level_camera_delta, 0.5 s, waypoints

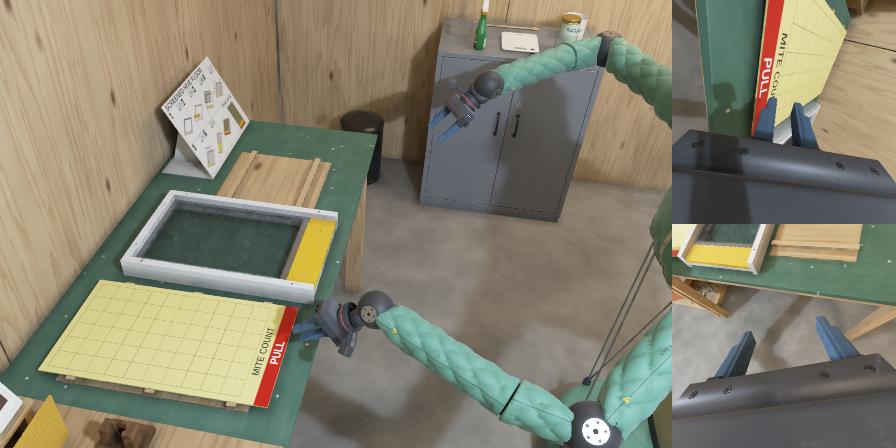R 336 990 1730, -70 70 -16, -22 0 97, 80. L -64 1138 1014, -82 55 15, -54 -83 10, 20. Base. Camera 1244, 1 62 78, 100 -2 0

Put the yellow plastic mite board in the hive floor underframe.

R502499501500500500500 L502498500500500500500 B500500500
